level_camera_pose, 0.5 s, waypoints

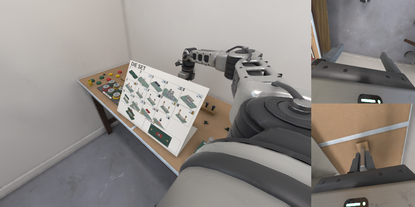R 180 401 624, 0 100 0, 69 0 72, 16. L -424 121 66, 0 100 0, -70 0 -72, 110. Base. Head -46 40. Camera 1265, 0 64 76, 100 0 0
R545600406500600500569500572016 L394530267500600500430500428110 B500500500 E500500

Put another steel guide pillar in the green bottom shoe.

R542589403501600500569499572000
